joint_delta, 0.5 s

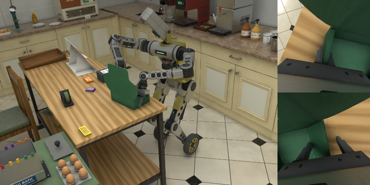R joints 115 19 -123 89 -77 61 -115, 522 -85 852, 23 -1 -97, -3 -100 0, 80. L joints 91 36 -97 96 -109 72 -118, 541 140 821, 38 -1 -93, -4 -100 0, 9. Torso joints 290. Base. Camera 1685 1322 1781, -62 -63 -46, -68 73 -8

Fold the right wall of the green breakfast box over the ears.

R472514470556339425618499 L488498492494492490502495 T499 B500500500
